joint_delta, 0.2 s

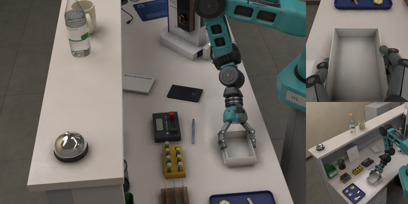R joints 55 69 137 -52 -10 -30, 369 -86 781, 58 53 -61, 71 -70 7, 86, tips 0 -52 122, 19 44 123, 0 49 123, -19 48 123. Camera 1356 502 1894, -56 -54 -63, -66 75 -5

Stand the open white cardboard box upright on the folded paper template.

R500500500500500500485t500502501m500496501r500497500
